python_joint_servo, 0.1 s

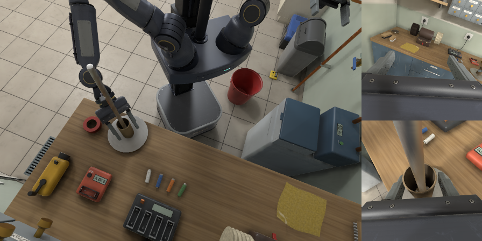R joints -51 -37 -102 116 12 27 83, 338 -490 943, 77 19 -62, 24 -97 0, 66. L joints 34 -32 -13 132 67 70 78, 318 265 1211, 84 -53 -15, -50 -85 18, 110. Torso joints 516. Camera 625 -445 1625, -34 21 -92, 40 91 6
right.servo_j([-0.890, -0.654, -1.778, 2.018, 0.215, 0.475, 1.455])
right.gripper.move(0.066)
left.servo_j([0.595, -0.566, -0.223, 2.310, 1.169, 1.214, 1.364])
left.gripper.move(0.110)
torso.move(0.516)

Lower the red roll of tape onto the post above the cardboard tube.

right.servo_j([-0.838, -0.648, -1.750, 2.020, 0.219, 0.506, 1.445])
right.gripper.move(0.077)
